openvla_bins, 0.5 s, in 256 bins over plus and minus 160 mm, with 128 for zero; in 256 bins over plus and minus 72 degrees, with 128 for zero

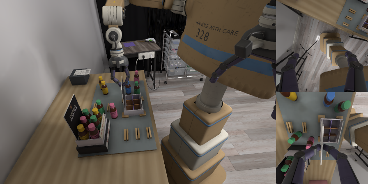R -82 -42 704, 8 85 52, 99 -11 2, 0, tips 0 -9 146, 0 7 147. L 242 3 321, 5 78 63, -47 -54 70, 126, tips 0 75 146, 0 -74 147. Base. Camera 591, -4 -78 -63

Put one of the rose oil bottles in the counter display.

118 113 111 132 138 136 69 128 115 128 128 143 128 128 128 128 128 128 128 255 128 128 128 128 128 128 128 128 128
